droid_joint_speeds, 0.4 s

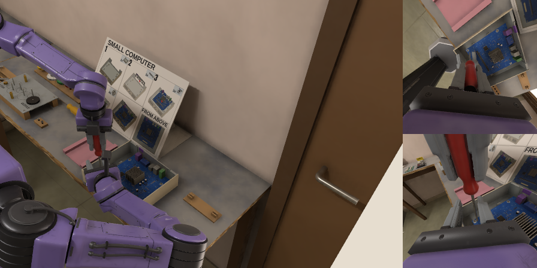R joints 72 46 68 122 147 -21 -71, 414 45 89, 39 86 -31, 91 -42 0, 36. L joints 109 26 72 109 77 91 97, 421 35 170, -1 0 -100, 71 -70 -1, 24. Torso joints 755. Base. Camera -56 -701 974, 60 45 -66, 65 -75 8

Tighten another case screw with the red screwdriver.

[0.00, 0.00, 0.00, 0.00, 0.00, 0.00, 0.00, 0.61, -0.01, 0.06, -0.03, 0.08, -0.03, -0.03, 0.01, 0.88, 0.000, 0.000, 0.000, 0.000]
